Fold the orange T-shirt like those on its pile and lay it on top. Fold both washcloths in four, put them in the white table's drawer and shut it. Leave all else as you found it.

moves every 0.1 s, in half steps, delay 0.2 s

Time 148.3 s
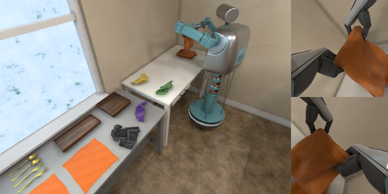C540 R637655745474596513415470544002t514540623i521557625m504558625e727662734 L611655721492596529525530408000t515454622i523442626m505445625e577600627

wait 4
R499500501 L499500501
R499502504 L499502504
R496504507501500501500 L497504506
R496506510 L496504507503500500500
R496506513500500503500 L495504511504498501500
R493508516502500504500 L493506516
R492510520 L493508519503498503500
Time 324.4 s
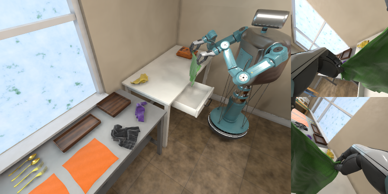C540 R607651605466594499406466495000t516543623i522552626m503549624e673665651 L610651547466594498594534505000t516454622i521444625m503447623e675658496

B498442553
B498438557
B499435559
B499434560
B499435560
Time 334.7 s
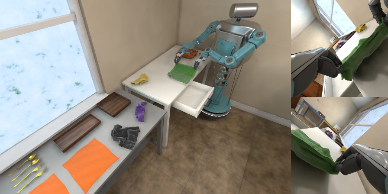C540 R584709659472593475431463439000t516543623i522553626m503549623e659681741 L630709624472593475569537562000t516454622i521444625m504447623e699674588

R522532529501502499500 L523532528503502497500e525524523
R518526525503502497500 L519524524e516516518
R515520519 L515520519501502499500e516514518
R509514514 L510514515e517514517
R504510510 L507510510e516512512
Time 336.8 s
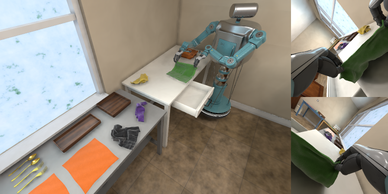C540 R579699651472593474431462438000t516543623i522553626m503549623e653681737 L626697617472592474569538562000t516454622i521444625m504447623e699674587

R463446449499496501500 L466440448499498501500e471426453
R466448448 L468442450499498501500e476428458
R466450448500496500500 L468446447500496500500e482426461
R465450447 L465446444e486430465
R462448444499496501500 L462442442501496501500e492442470
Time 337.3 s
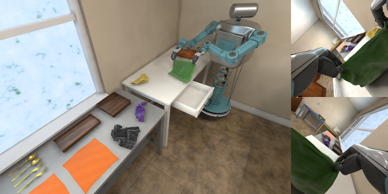C540 R569684637472592473433461436000t516543623i522553626m503549623e638677722 L616680603472592473567539563000t516454622i521444625m504447623e690654574

R463448443499496501500 L463442440501494501500
R463448443500496500500 L463442440
R465450444500496500500 L465446441500496500500
R468454447500496500500 L468450444
R472462454500496503500 L471458453499496501500
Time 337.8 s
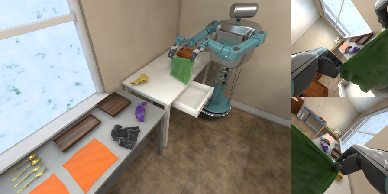C540 R560670621473592472435462434000t516543623i522553626m503549623e626669705 L606665588473592473564539566000t517454622i521444625m504447623e688639567

R475468462 L475466460
R482478475499498501500 L482474472
R488486483 L490484479500498500500
R493494493
hold
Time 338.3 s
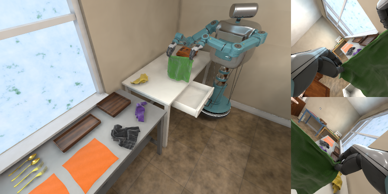C540 R553661611474592471437461432000t516543623i522553626m503549623e621660692 L600655578473592472563539567000t517454622i521444625m504447623e687633565

hold
R500502503
R503510506 L503510503
R504518510 L507520507
R509528517 L512532514
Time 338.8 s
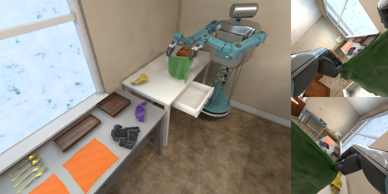C540 R553661610474592471438461432000t516543623i522553626m503549623e620659691 L599654577474592472562539568000t517454622i521444625m504447623e687632565

R513538521 L515540519e504522501
R515542525 L518544522e504522501
R516544526 L519544524e504524501
R518542528 L520542525e504524504
R519538529 L522540529
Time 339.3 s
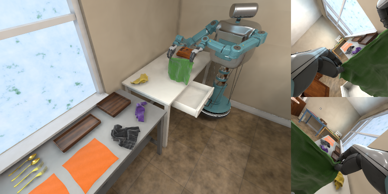C540 R556669615473592471438461433000t516543623i522553626m503549623e623664696 L603664581474592472562539568000t517454622i521444625m504447623e688637565

R522536532 L525538532500502500500
R524540536501502499500 L526540536
R525540538 L528540538
R526538539500502500500 L531540540500502500500
R528536540500504500500 L532540542
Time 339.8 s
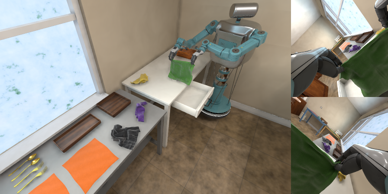C540 R562679623474592472437461433000t516543623i522553626m503549623e629671706 L609675590473592472563539567000t517454622i521444625m504447623e689644567

R529538542 L532540542500502500500e502522513
R529538542500502500500 L529538542500502500500
R528536540500502500500 L528538540500504500500
R526534539500504500500 L529538539
R524534536 L529536536500502500500e509534520
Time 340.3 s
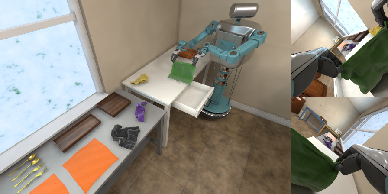C540 R569689633473592472435461434000t516543623i522553626m503549623e637677717 L617685601472592472565539565000t517454622i521444625m504447623e690651571

R523536533 L526536533501502499500
R523536533501502499500 L526538533501502499500
R525536535501504499500 L526538536501502499500
R524536536503504500500 L528540538501504499500e516544526
R525536535504502498500 L526540536501504499500e528556532
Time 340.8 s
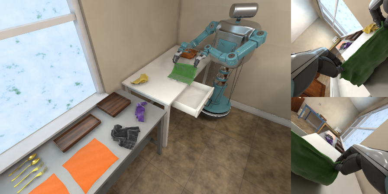C540 R576698642473592473433461436000t516543623i522553626m503549623e645681727 L625695611472592473566538564000t516454622i521444625m504447623e692659576

R523536533503502497500 L525540535503502497500e528550532
R522534532501502499500 L525536532503502497500e525540529
R522534529503502497500 L523534531e525538526
R518528525503504497500 L519530526501502499500e526536525
R513522521 L516524521501502499500e526532522
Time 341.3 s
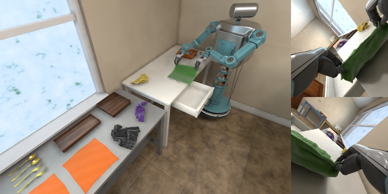C540 R583708651473593475431464437000t516543623i522553626m503549623e654682735 L632706620474593476569536563000t516454622i521444625m504447623e697671583

R510516512 L513518515501502499500
R506510508501500499500 L507512510
hold
R500502503 L501502501
hold
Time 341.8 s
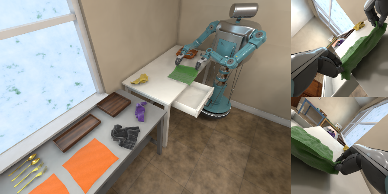C540 R586712655475594477430466438000t516543623i522553626m503549623e659682739 L635711625474594477570535562000t516454622i521444625m504447623e702677589

hold
R496496496501500499500 L497496494501500499500
R491494492503500497500 L491492489504500496500
R486490486506500494500 L484486482507500493500
R481486482508498491500 L477482475508498491500
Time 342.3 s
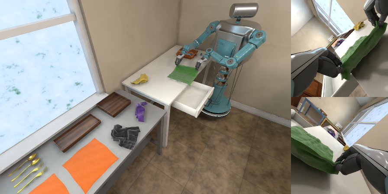C540 R585712655475594478429467437000t516543623i522553626m503549623e658682738 L634711624475594478570534563000t516454622i521444625m504447623e702677588

R475484477510498490500 L472478468510498490500e482476475
R471482472511498488500 L468476464511498488500e475464468
R471482470512498487500 L467476463511498488500e474458467
R471484470512498487500 L467480463511498488500e475458468
R472488471511498488500 L468486464511498488500e478460471
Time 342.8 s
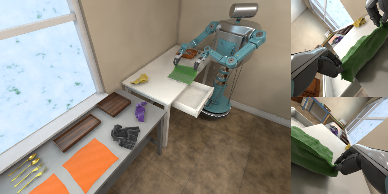C540 R579708649484598485428478434000t516543623i522553626m503549623e648680731 L628705617484598485572521566000t516454622i521444625m504447623e699672583

R474492472510498490500 L471490464511498488500e481460474
R477498475508498491500 L472496465511498491500e484462476
R478504476508498491500 L474502470510498493500e488466480
R478510476510498493500 L475510471508498491500t504470482e488470486
R478512476510496493500 L475514471507498493500e488472489
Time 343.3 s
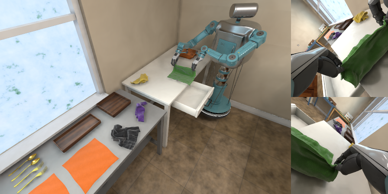C540 R573706642495600494428492432000t516543623i522553626m503549623e636677719 L620703608494600495572508569000t516453622i521444625m504447623e693661576

R478516476507496493500 L477520469507498493500e490474490
R478518476507498493500 L477522469507498493500e489476495
R480520478506498494500 L475522471507498493500e492484500
R481520479506498494500 L477522472506498494500
R483520481507498496500 L480522475507498496500
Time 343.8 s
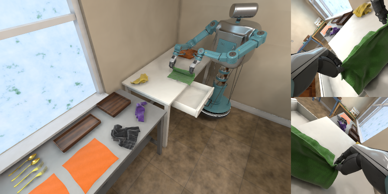C540 R568710636502600502429503430000t516543623i522553626m503549623e630673707 L613707601502600502571498570000t517453621i521444625m504447623e690653573

R483518481506498497500 L481522476506498497500
R483516481503498497500 L481524476504498496500
R483516481503498497500 L481524476503498497500
R484518482504498498500 L482524478503498497500
R485520481504498498500 L484526476503498497500
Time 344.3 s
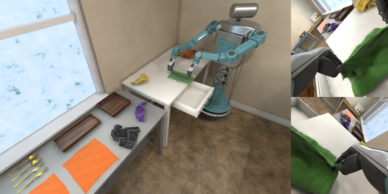C540 R563715631507600506431509428000t516543623i522553626m503549623e627670697 L608713594506600507569491571000t517453621i521444625m504447623e688653576

R484520482503498497500 L484526479503498497500
R484518482503498497500 L484526479
R484516482 L485526481501498499500
R485516483501500499500 L485524481501498499500
R488516486501500499500 L487520485501500499500
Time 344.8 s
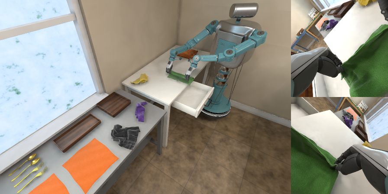C540 R559720626509599509432513428000t516543623i522553626m503549623e625664686 L603719588508599510568487572000t517453621i521444625m504447623e686652582

R491512489503498500500 L490516488501500499500
R494508492503498500500 L493514490
R497504494 L496508493
L498504496
hold
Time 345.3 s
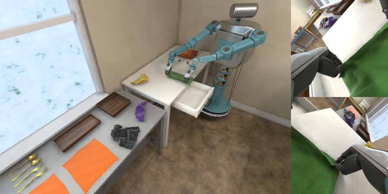C540 R557723623510599511433515427000t516543623i522553626m503549623e624657677 L600723585510599512567485573000t517453621i521444625m504447623e683650593

hold
R499502501
hold
hold
Ri496472485
R499500499t503526487i497478489m502494497 Lt502479489i499520491m501505498
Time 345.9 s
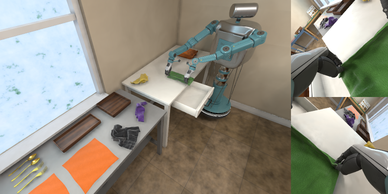C540 R556724622510599511433515427000t516543623i522553626m503549623e624656676 L600724585510599511567485572000t517453621i521444625m504447623e682649595

R497500497499500501500t501507497i499494496m501504500 L500500497497500500500t500498498i500507497m501498500
R498500496t499497501i499502499m501506501 Lt499510502i500499500m500495502
R497502497499500501500t499488502i499508499m500512502 L498502496499500501500t498516503i500494500m500491502
R497502494497500503500t498490502i498502499m500508502 L498502496497500503500i500497500m500494502
R497500492497500503500t498486501i499506499m501512501 L498502496497500503500t499512501i500493500m500493501
R496500493497500503500t500496500i500502500m500503500 L497502494497500503500t500504500i500497500m500498500
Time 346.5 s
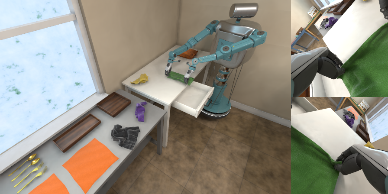C540 R556724622509599510433514427001t516540623i522558626m504555624e624656675 L600724584509599510567487573005t516462623i521442625m504442625e682649595

R497500492496500504500t500494500i500507500m500506500 L496502496497500503500t500505500i500494500m500495500
R497502492496500504500t501499500i500503501m500501500 L496500496497500503500t500501500i500498500m500498500
R496502493496500502500t500494500i500507500m500506500 L497500494496500504500t500505500i500495500m500494500
R496500490496500502500t500498500i500502500m500502500 L497502492496500504500t500502500i500498500m500498500
R496500490496500504500t500493500i500506500m500506500 L497502492496500504500t501506500i500494500m500494500
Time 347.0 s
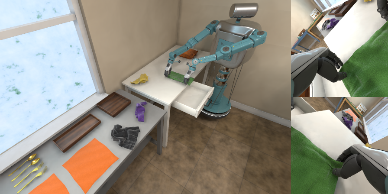C540 R555724620506600507432509427021t515529624i521565625m504565625e624656674 L599724583507600507568490573023t515473624i521434625m504434625e682650595

R494502492496500504500t500498500i500502500m500502500 L496498493496500504500t501502500i500498500m500498500
R491500492496500504500t500494500i500506500m500505500 L494498492496500504500t500505500i500495500m500495500
R493496487496500504500t500498500i500502500m500502500 L493496490496500504500t500502500i500498500m500498500
R494492489496500504500t500495500i500505500m500504500 L494494492496500504500t500504500i500496500m500496500
R491490492494500506500i500503500m500503500 L494490494496500504500
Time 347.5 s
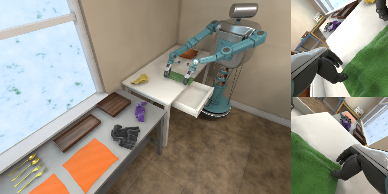C540 R553724617503600503432504427033t515523624i521571625m504571625e624653671 L598724580503600503568496573034t515478624i521429625m504429625e683651593

R493484499494500506500 L497484497493500504500
R503474503493500504500i500501500 L503474503492500506500t500502500i500499500
R510462507492502506500m500501500 L512462508493502507500
R514452508492502509500 L514452511493502507500m500499500e517492433
R514444511492502509500e504532562 L517444514493502507500e511482445
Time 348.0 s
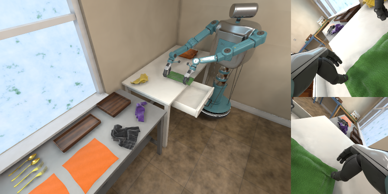C540 R552720615498600498432497427042t515519624i521575625m504575625e624658676 L597720579498600498568503573042t515481624i521425625m504425626e685652587

R516438512492504509500t500499500i500501500 L517438517493504507500i500499500
R516436512492504506500 L516436518493504507500
R514438511492502506500m500501500 L516438518493504507500t500501500
R510444510493502507500 L516446515493504504500
R510452510494502506500 L513452512493502504500m500499500
